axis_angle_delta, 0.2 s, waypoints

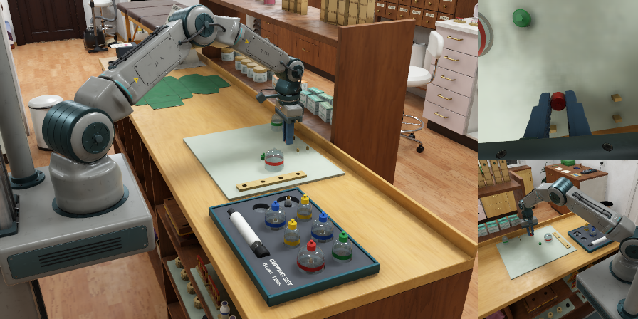R 676 238 51, 1 0 -100, 10 99 0, 17. Base. Camera 34 -975 649, 33 84 -44, 93 -38 -2

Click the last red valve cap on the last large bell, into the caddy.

position: -3.7 -3.9 5.0; rotation: -0.06 0.10 0.99 0.9; gripper: 0.0
base: 0.0 0.0 0.0
